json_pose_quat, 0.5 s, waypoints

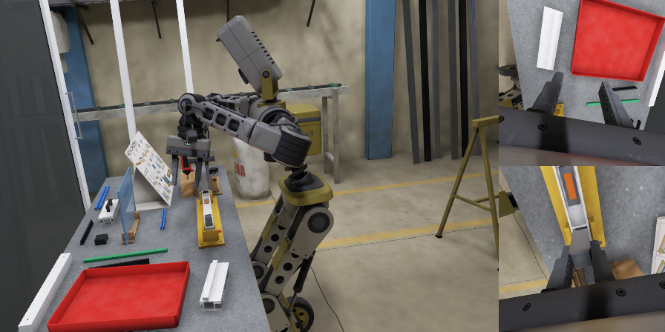R 315 -197 866, 0 0 -100, 100 0 0, 24. L 364 402 1063, 21 14 -97, 97 -19 18, 50. Base. Camera 312 1485 1436, -11 -95 -31, -99 14 -8
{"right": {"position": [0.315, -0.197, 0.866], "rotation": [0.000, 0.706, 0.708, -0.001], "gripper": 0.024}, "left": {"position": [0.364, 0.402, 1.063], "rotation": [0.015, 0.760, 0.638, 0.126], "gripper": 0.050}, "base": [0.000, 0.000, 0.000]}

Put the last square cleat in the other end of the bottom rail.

{"right": {"position": [0.314, -0.198, 0.857], "rotation": [0.001, 0.706, 0.708, 0.000], "gripper": 0.000}}
